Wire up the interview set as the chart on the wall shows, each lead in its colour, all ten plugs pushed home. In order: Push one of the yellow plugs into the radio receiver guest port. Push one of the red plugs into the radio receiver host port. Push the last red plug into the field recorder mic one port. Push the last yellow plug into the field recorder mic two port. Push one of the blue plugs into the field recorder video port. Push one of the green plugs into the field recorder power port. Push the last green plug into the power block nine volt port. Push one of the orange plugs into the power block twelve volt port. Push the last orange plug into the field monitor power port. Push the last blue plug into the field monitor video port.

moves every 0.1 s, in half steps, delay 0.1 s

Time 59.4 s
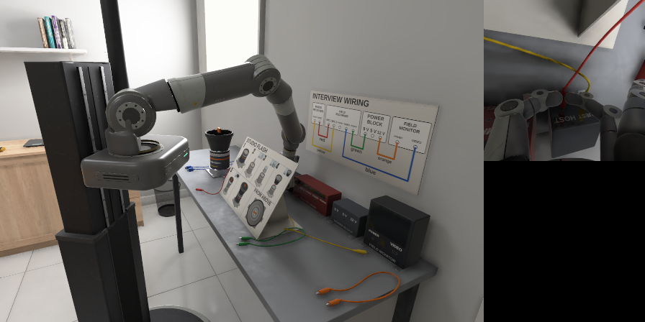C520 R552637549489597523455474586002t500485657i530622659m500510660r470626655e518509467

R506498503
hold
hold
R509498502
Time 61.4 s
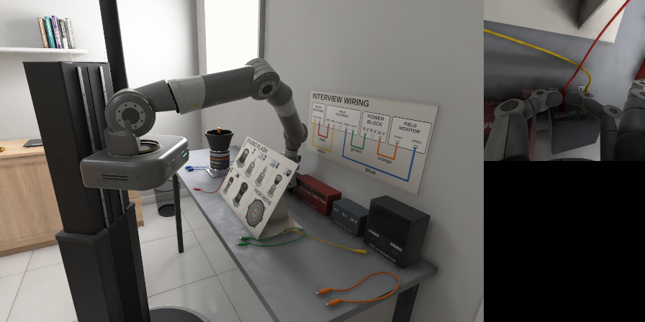C520 R554637550489597524456474586002t500485657i530622659m500510660r470626655e518511468

R501498499t500499500i500501500m500501500
Rt500497500m500502500
Rt500496499i500501499m500503499
R500498500t500494500i500500501m500506499
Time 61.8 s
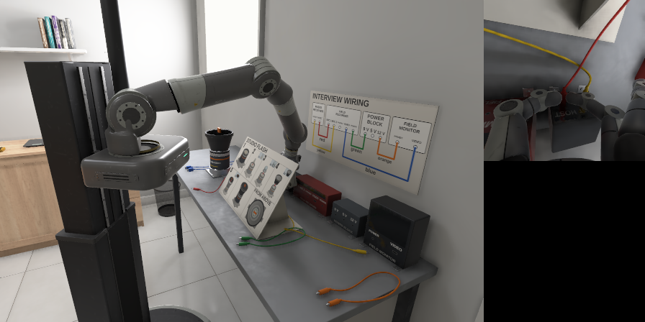C520 R554636550490597524455474586008t500482657i530622659m500513660r470626655e518510467

R493484502500498500500t500493500i500502499m500511499r500499501
R486466504500494500500m500508500
R480446517497486500500i500502498
R475432531496476499500
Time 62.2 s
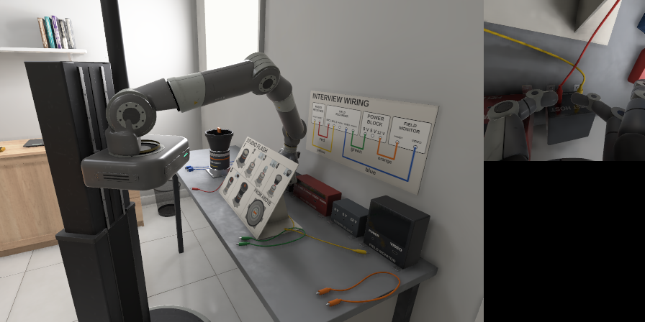C520 R551629552488597523451475583023t500476657i530623658m500522660r470625656e517506468

R470420551497468497500t500500501r500500501
R465414560496460499500t500500501
R457412563494454497500
R451414563496450496500
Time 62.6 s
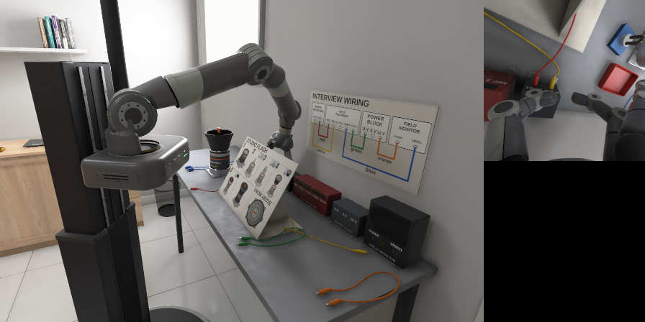C520 R544611564485598516428478565023t500476658i530624657m500522660r470625656e511499476

R439420558496444496500
R429430549494440495500
R418444534495436493500
R408460519497436494500
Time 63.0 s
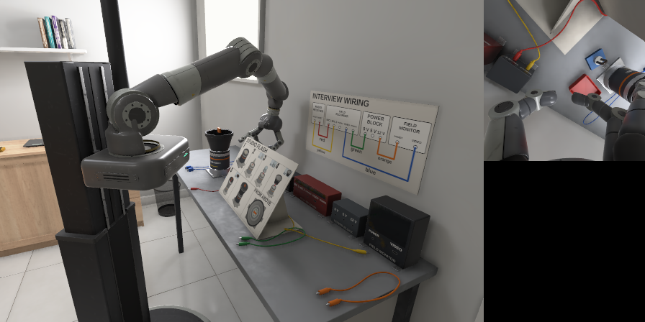C520 R528595575484599506405483526023t500476658i530624657m500522660r470625657e502494485

R401478502498436496500
R396496490500436494500
R394512480500436494500
R391524472500440494500
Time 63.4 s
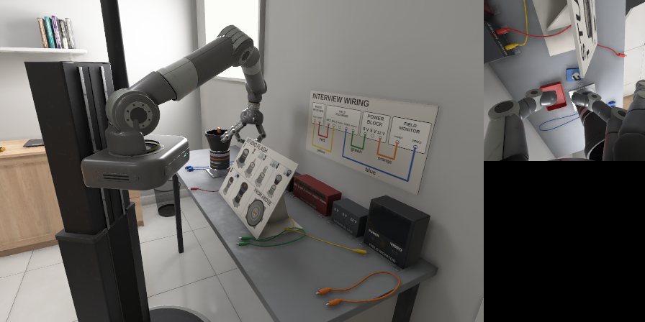C520 R506594573488599498403488477023t500476658i530624657m500522660r470625657e496485485

R393536466501446496500
R399546463501448496500e493488499
R403552461500452497500
R407558460501456499500
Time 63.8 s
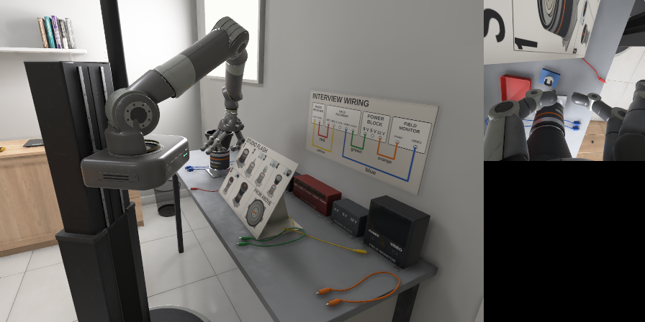C520 R483604565494600495420492440023t500476658i530624657m500522660r470625657e494481485

R410562459503458497500
R414566458503460497500
R419572459501462499500
R424576461503466500500
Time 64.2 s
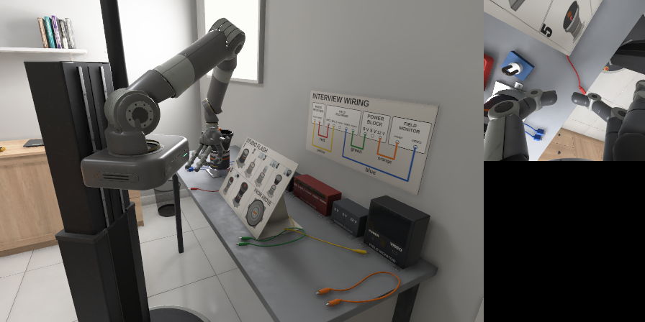C520 R463619556498600496443495418023t500476658i530624657m500522660r470625657e490482491

R437572468503474500500
R453566474503480500500
R472556483500486500500
R485542492500494500500
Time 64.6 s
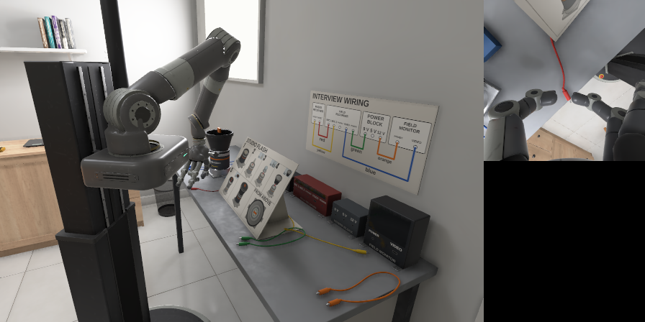C520 R453634550499600496458496409023t500476658i530624657m500522660r470625657e487489499

R494522497
hold
hold
hold
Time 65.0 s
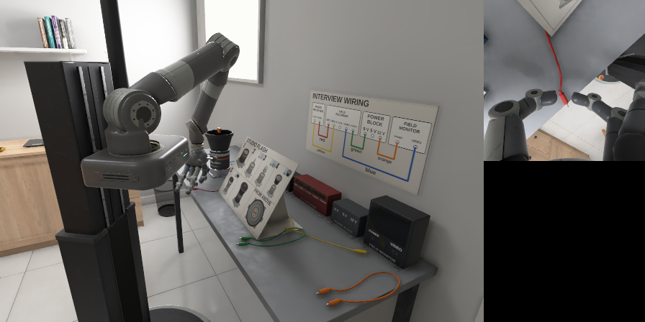C520 R452637550499600497458497409023t500476658i530624657m500522660r470625657e486491500

R499500501500490500500
R494500503500480500500
R490502505500472500500
R488504505500468500500
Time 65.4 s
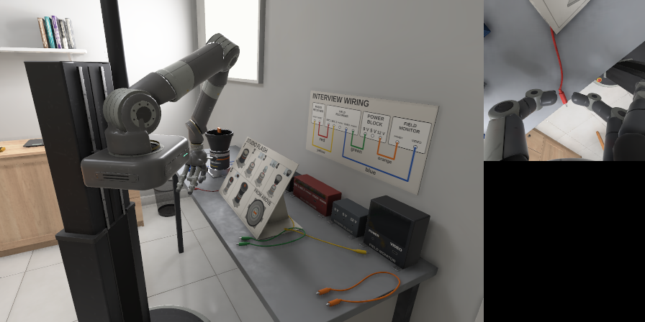C520 R451637550499600497471497404023t500476658i530624657m500522660r470625657e486491501

R486508506500468500500
R488512505500468500500
R490522505500472500500
R493530505500478500500
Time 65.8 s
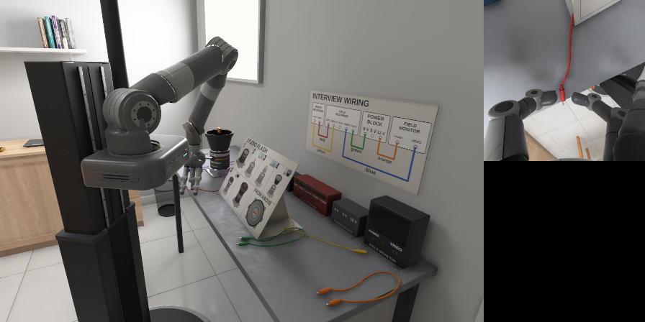C520 R448640552500600496495496400023t500476658i530624657m500522660r470625657e485495504

R496528502500488500500
R497522500
R500512500
hold
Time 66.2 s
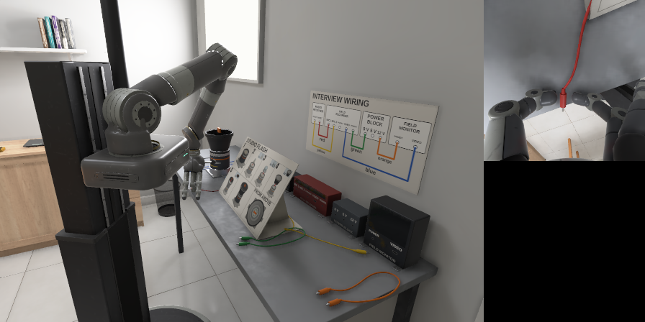C520 R448645552500600496500496400023t500476658i530624657m500522660r470625657e484498506

hold
Rt500504500m500496500
Rt500505500
Rm500495500
Rt500504500m500495500
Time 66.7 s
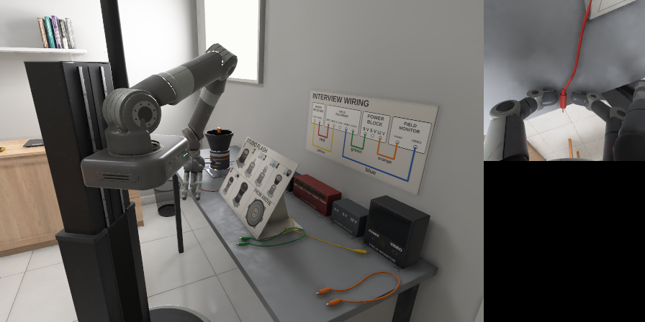C520 R448645552500600496500496400017t500479658i530624657m500519660r470625657e484498506

Rt500503500m500495500
Rt500503500m500495500
Rt500503500m500495500
Rt500504500m500495500
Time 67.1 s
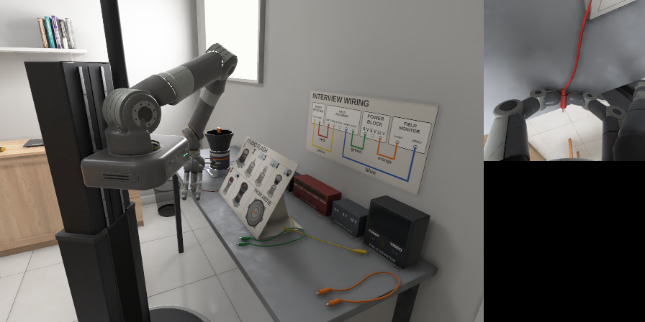C520 R448645552500600496500496400008t500482658i530624657m500514660r470625657e484498506

Rt500502499m500496498r500499501
Rt500508495i500495504m500486492r500496503
Rt500513491i500493506m500478484r500493506
Rt500515490i500493506m500476483r500493506
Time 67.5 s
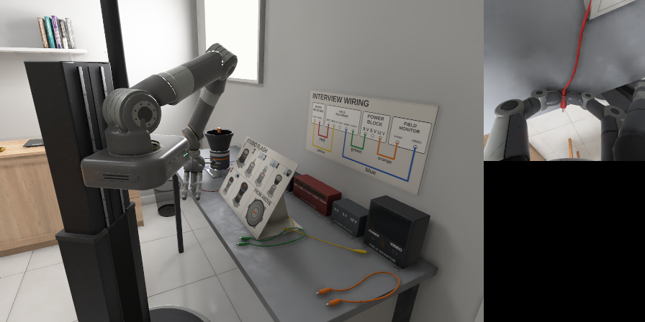C520 R448645552500600496500496400004t500484658i530622659m500511659r470622659e484498506

Rt500516490i500492506m500475483r500492506
Ri500492506r500492506
R500498500i500492506r500492506
R500492500i500492505r500492505
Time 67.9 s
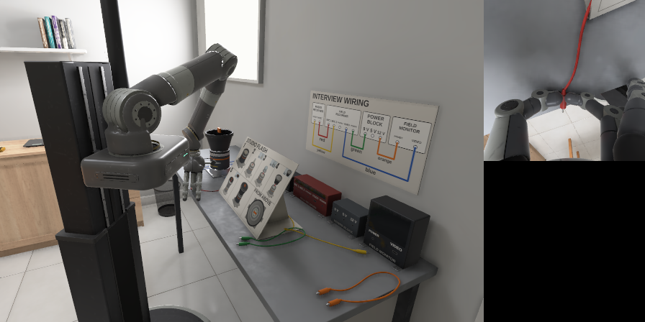C520 R448645552500600496500496400003t500485657i530614666m500511659r470613666e484498506

R500486500i500492505r500492505
R500480500i500492505
R500474500i500492505r500493504
R499472499
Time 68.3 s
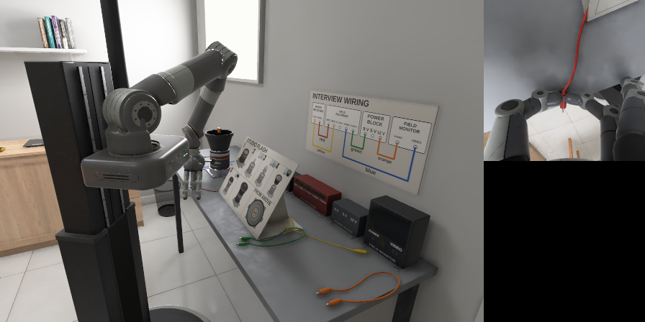C520 R448642552500600496500496400003t500485657i530605672m500511659r470605672e484495504

R499476499
R500482500
R500488500m500474482r500498501
R500494500
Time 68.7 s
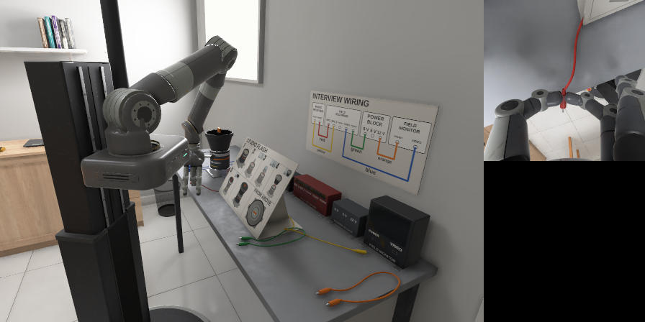C520 R448637552500600496500496400003t500485657i530599675m500511659r470600674e484492502

hold
hold
Ri500510494r500512493
Ri500515490r500516490
Ri500516490r500516490
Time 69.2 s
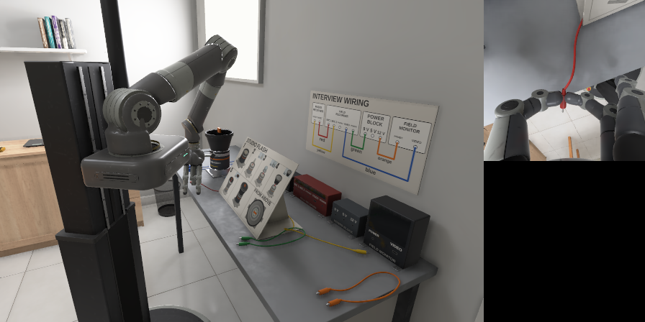C520 R448637552500600496500496400003t500485657i530604672m500511660r470604672e484492502

Ri500515489r500514489
Ri500513489r500512490
Ri500510491r500506495
Rr500506495
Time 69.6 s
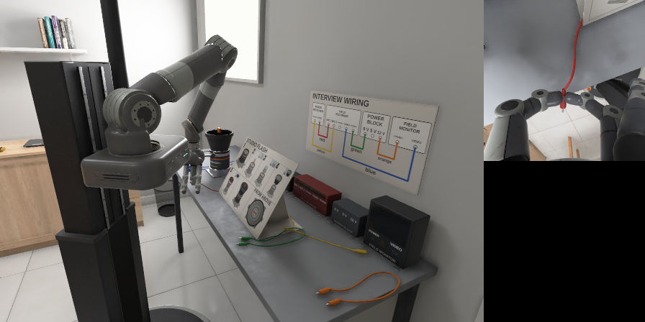C520 R448637552500600496500496400003t500485657i530622659m500511660r470619662e484492502

Rr500506495
hold
hold
R504482501500504500500
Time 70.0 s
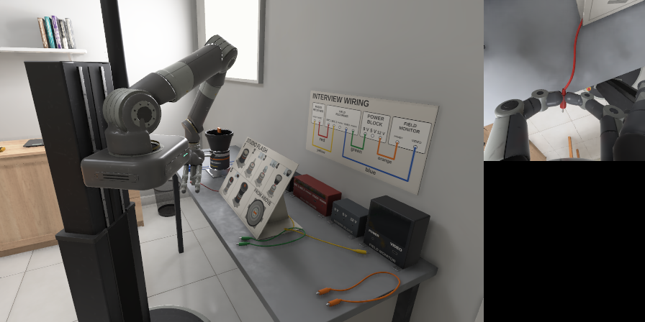C520 R448637552500600496500496400003t500485657i530626655m500511660r470624658e484492502

R513462504500510500500
R529446507499520501500
R540436512496532502500
R558428520496546502500e523472459
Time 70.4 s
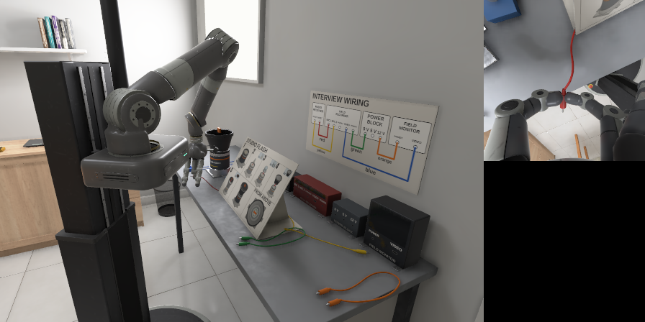C520 R453625554499600495484495401003t500485657i530626655m500511660r470624658e487485496

R569428522494554503500
R578432521493558505500
R581434527493560505500
R584438527493562505500
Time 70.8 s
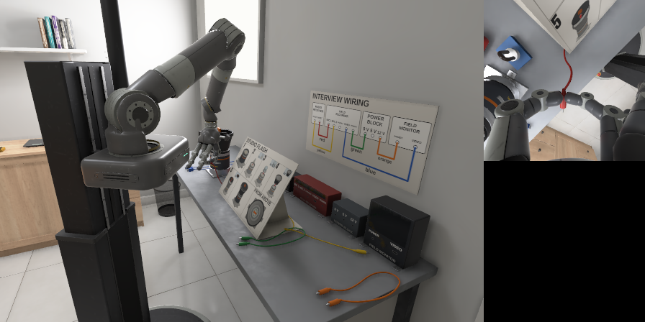C520 R470610559493600493444490418003t500485657i530626655m500511660r470624658e492481488

R588442528493562505500
R591446528495560506500
R591450528497560506500
R593456528497558506500
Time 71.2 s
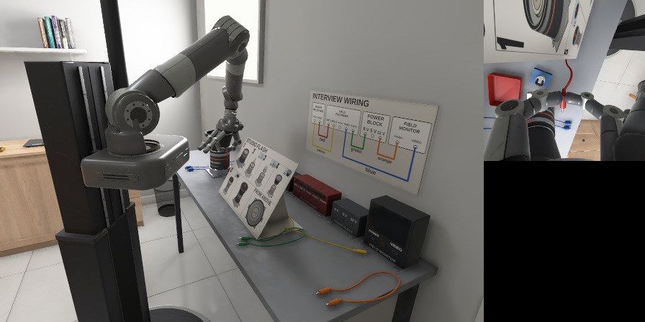C520 R490597566486599494413484454003t500485657i530626655m500511660r470624658e495480483

R595460526496558507500
R599468525498558509500
R602476522499558507500
R606490514502558507500
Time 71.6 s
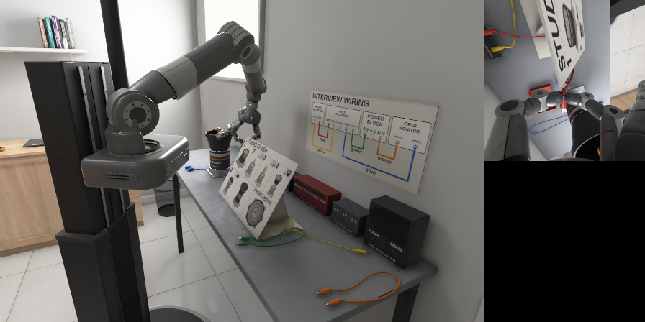C520 R512590571478598500403478497003t500485657i530626655m500511660r470624658e499486483

R605502506503558508500
R603520488503560508500
R593536471503558508500
R578552455505552507500
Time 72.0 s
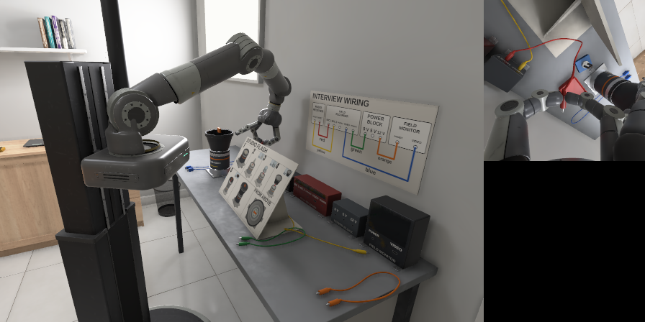C520 R534593569474596513413471540003t500485657i530626655m500511660r470624658e507494479

R565564443506546505500
R549570434506542505500
R537572429507538504500
R530574428507532504500
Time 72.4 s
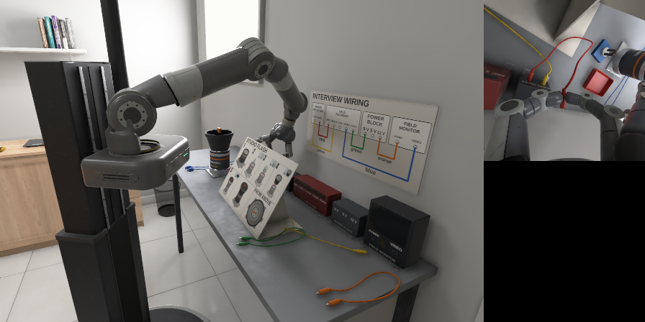C520 R546609556476594525433465565003t500485657i530626655m500511660r470624658e515497466

R527574425506530503500
R524576425506528503500
R522576428506526503500
R521570435504524501500
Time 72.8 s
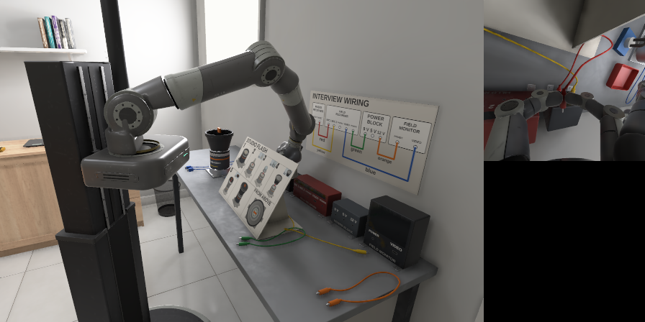C520 R552626540480592534449461577003t500485657i530626655m500511660r470624658e521502452

R520562445504520501500
R519548464503514500500
R517534478500508500500
R511516491500504500500
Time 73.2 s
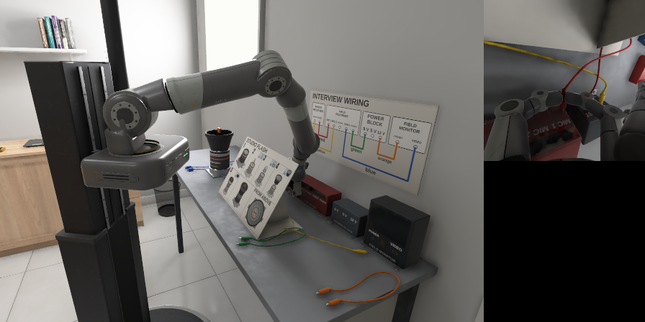C520 R556637531483591537459459581002t500485657i530626655m500511660r470624658e523508446

hold
R501498499
hold
hold
R503498500499500499500
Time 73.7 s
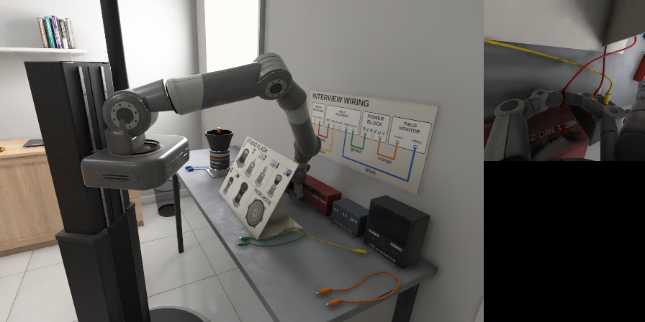C520 R557637531483591538460459582002t500485657i530626655m500511660r470624658e524509446

R507496501
R510496504
R509498502
R507500504
